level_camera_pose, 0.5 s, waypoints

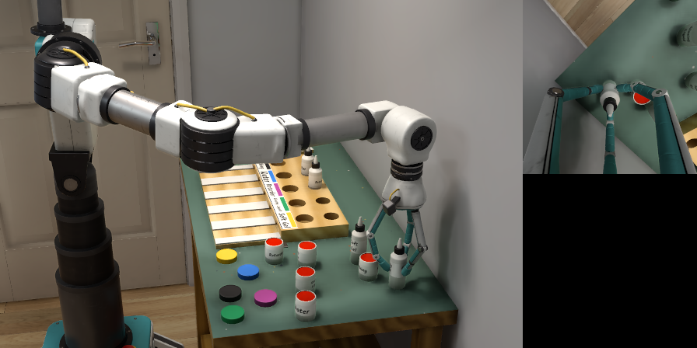R 268 792 1232, 0 100 0, -49 0 87, 28, tips 0 -20 198, 17 10 199, -17 10 199. Base. Camera 842, 0 43 90, 100 1 0
R567698558500600500451500587028t500500500i500500500m500500500 B500500500

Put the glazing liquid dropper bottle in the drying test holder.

R566686583500600500451500587013t500513496i483491494m518489493
